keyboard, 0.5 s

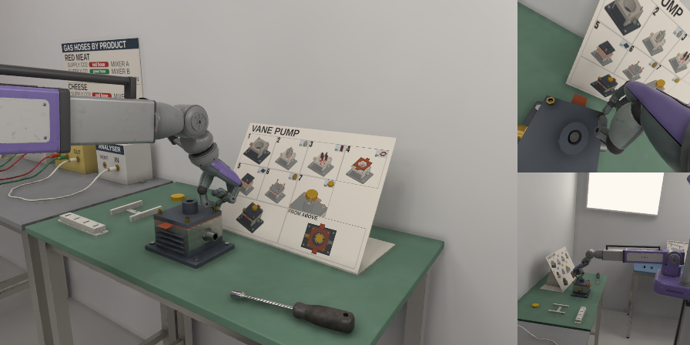R -102 318 902, -18 98 -3, 79 17 59, 0, tips 18 38 104, 19 55 103, 7 33 73, -8 29 66, -17 30 59. Base. Camera 1235, 0 25 97, 100 1 0

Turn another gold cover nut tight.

> a3 k9 e57 l5 middle 0 0 -1 little 0 0 -1
